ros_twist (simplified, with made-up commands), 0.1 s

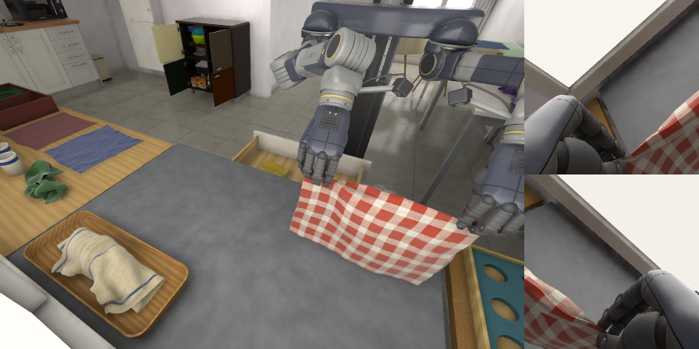R 699 19 1053, 0 0 -100, 100 8 0, 0, tips 15 36 125, 22 51 125, 4 51 126, -13 47 121, -28 49 110. L 696 262 1051, 0 0 -100, -100 6 0, 0, tips 15 -35 124, 20 -49 125, 4 -47 124, -12 -47 122, -28 -49 109. Base. Camera 1081 73 1364, -69 -35 -64, -46 89 1

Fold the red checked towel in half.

right_twist: {linear: {x: -0.006, y: -0.008, z: 0.000}, angular: {x: 0.00, y: 0.00, z: 0.00}}
right_gripper: {position: 0.000}
right_thumb: {thumb_x: 0.000, thumb_y: 0.000, thumb_z: 0.000}
right_index: {index_x: 0.000, index_y: 0.000, index_z: 0.000}
right_middle: {middle_x: 0.000, middle_y: 0.000, middle_z: 0.000}
right_ring: {ring_x: 0.000, ring_y: 0.000, ring_z: 0.000}
right_little: {little_x: 0.000, little_y: 0.000, little_z: 0.000}
left_twist: {linear: {x: -0.009, y: -0.007, z: 0.000}, angular: {x: 0.00, y: 0.00, z: 0.00}}
left_gripper: {position: 0.000}
left_thumb: {thumb_x: 0.000, thumb_y: 0.000, thumb_z: 0.000}
left_index: {index_x: 0.000, index_y: 0.000, index_z: 0.000}
left_middle: {middle_x: 0.000, middle_y: 0.000, middle_z: 0.000}
left_ring: {ring_x: 0.000, ring_y: 0.000, ring_z: 0.000}
left_little: {little_x: 0.000, little_y: 0.000, little_z: 0.000}
cmd_vel: {linear: {x: 0.000, y: 0.000}, angular: {z: 0.00}}
